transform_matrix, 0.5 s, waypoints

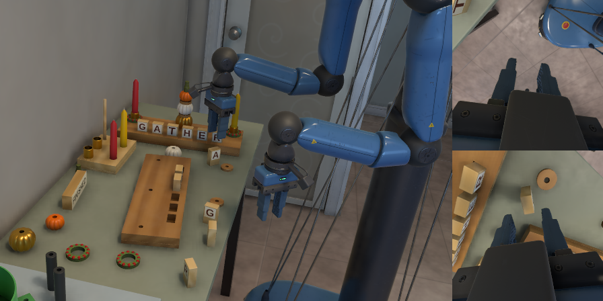R 380 -218 113, 0 0 -100, -40 91 0, 40. L 319 195 102, 1 0 -100, -95 -31 0, 33. Base. Camera 685 1208 803, -21 -86 -46, -98 18 11
right matrix: -0.915 -0.405 0.001 0.380 -0.405 0.915 0.000 -0.218 -0.001 0.000 -1.000 0.113; gripper: 0.040
left matrix: 0.315 -0.949 0.006 0.319 -0.949 -0.315 -0.004 0.195 0.006 -0.005 -1.000 0.102; gripper: 0.033
base: 0.000 0.000 0.000

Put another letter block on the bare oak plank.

right matrix: -0.911 -0.412 0.002 0.381 -0.412 0.911 0.002 -0.218 -0.002 0.001 -1.000 0.055
left matrix: 0.315 -0.949 0.006 0.319 -0.949 -0.315 -0.004 0.194 0.006 -0.005 -1.000 0.102
